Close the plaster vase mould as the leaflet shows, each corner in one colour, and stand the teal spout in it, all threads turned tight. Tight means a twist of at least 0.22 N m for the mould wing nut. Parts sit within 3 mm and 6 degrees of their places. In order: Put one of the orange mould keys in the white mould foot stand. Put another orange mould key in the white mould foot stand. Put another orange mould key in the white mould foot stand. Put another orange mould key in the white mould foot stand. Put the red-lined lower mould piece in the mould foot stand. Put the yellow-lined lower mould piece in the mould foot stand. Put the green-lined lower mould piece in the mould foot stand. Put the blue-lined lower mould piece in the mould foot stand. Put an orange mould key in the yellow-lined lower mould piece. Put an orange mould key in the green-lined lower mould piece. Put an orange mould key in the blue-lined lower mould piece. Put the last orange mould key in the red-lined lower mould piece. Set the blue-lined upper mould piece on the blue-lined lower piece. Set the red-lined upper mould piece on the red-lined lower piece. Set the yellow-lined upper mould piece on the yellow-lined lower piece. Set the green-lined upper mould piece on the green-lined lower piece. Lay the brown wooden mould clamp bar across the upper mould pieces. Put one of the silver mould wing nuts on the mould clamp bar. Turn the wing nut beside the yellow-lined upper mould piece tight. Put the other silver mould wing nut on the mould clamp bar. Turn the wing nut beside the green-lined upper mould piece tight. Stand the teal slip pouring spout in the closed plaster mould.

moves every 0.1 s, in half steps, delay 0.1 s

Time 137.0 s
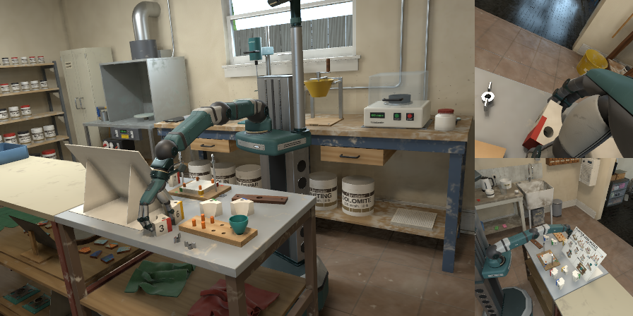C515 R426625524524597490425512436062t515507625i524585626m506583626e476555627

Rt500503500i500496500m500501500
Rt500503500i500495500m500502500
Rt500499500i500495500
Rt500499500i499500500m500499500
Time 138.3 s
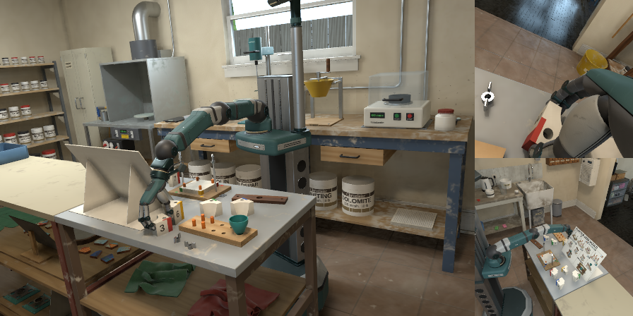C515 R426625524524597490425512436052t515511624i524578626m507579625e476555627

R506410501496498503500
R511404504495496504500
R520416509495496504500
R528440515493496505500
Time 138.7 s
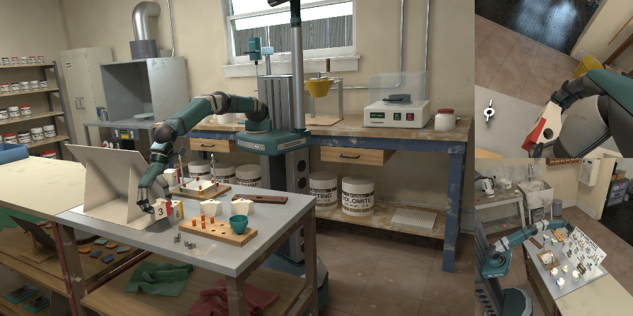C515 R427611524523597489425510435052t514512624i524578626m507579625e478543629

R540468535493496505500
R549490561495496504500t503527495
R549506581499498502500
R545518593504500497500
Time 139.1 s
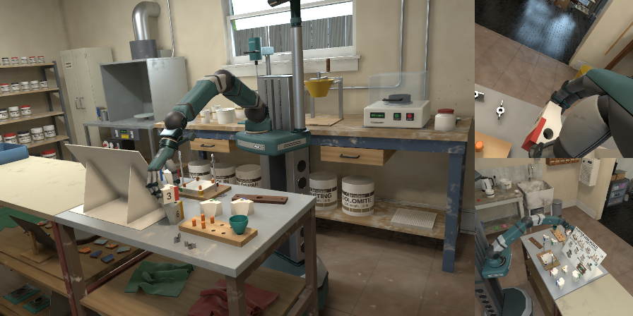C515 R435601532519597484427503432052t515512624i524578626m507579625e483521636

R540524593507502495500
R536524584507502495500
R529522564506502497500
R520524543505502496500
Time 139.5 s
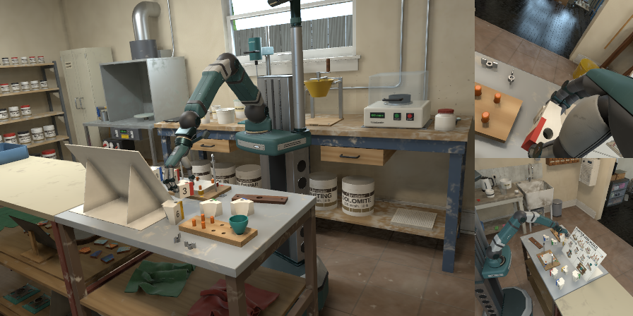C515 R445605551520597486426506433052t515512624i524578626m507579625e488507647

R515546540505502496500
R513566543506502497500
R510568540506502497500
R507560533505504496500
